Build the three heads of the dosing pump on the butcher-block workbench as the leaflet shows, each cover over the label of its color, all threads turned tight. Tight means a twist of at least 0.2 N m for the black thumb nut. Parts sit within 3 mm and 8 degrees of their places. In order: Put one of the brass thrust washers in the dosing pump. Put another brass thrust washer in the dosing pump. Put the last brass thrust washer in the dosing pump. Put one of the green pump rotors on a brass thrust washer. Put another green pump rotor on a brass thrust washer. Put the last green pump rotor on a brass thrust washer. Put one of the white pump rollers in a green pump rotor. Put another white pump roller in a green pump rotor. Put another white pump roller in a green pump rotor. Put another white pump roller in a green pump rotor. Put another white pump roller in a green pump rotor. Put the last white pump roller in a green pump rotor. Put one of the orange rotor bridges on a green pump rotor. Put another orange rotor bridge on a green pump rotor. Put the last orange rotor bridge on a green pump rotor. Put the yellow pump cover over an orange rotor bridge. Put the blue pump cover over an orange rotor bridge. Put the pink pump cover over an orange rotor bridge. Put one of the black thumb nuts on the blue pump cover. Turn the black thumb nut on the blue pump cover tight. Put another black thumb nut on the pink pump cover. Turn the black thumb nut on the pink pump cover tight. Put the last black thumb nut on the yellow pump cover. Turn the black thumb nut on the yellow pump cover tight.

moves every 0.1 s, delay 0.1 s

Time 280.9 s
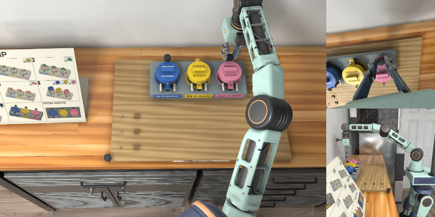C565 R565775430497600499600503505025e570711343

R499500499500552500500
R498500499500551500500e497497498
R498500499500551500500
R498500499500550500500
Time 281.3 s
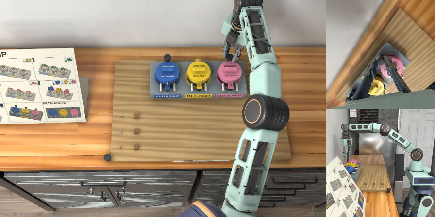C565 R566775430498600500573502432025e568709342

R498500500501551500500
R498500500501552500500
R498500500500548501500
R499500501500532500500
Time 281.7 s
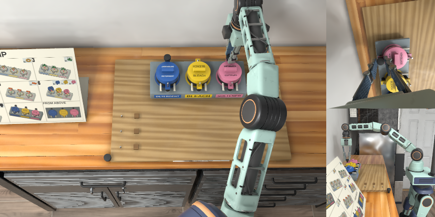C565 R565775429498600500507500400026e565707341

hold
hold
hold
R500500501501502501510
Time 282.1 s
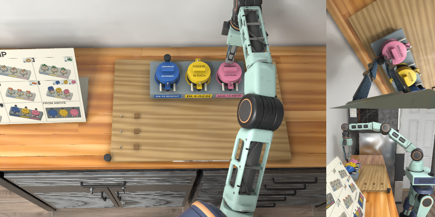C565 R565775430498600499481499402025e563707342

hold
hold
R500498500
R500491500
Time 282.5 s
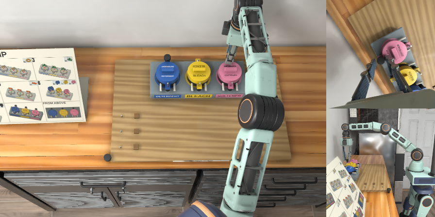C565 R565775430497600500479500402035e564707341

R499484499
R494486495499497499500
R488490490499493499500
R480495484499489500500e500483486
